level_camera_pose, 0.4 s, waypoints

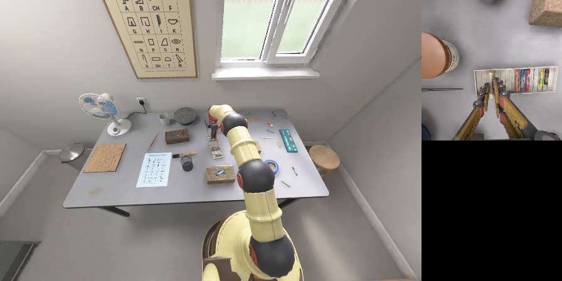R 22 933 743, 0 100 -1, 23 -1 -97, 10. Base. Head -3 53. Camera 992, 0 80 60, 100 0 0
R506733436500600499523499403010 B500500500 E500500

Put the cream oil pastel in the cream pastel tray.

R503736444500600500523500403007
